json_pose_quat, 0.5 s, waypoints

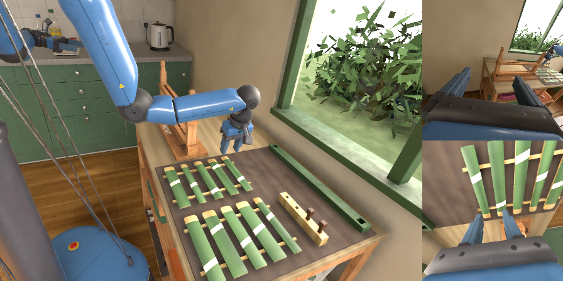R 376 -496 120, 15 20 -97, -78 62 1, 43. L 527 418 319, 54 -83 -14, -84 -55 0, 94. Base. Camera -319 -737 589, 78 35 -52, 45 -89 7
{"right": {"position": [0.376, -0.496, 0.120], "rotation": [0.114, -0.431, 0.893, 0.059], "gripper": 0.043}, "left": {"position": [0.527, 0.418, 0.319], "rotation": [0.313, 0.665, -0.360, 0.575], "gripper": 0.094}, "base": [0.000, 0.000, 0.000]}

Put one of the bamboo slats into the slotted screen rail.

{"right": {"position": [0.281, -0.563, 0.059], "rotation": [0.079, -0.422, 0.903, 0.037]}}
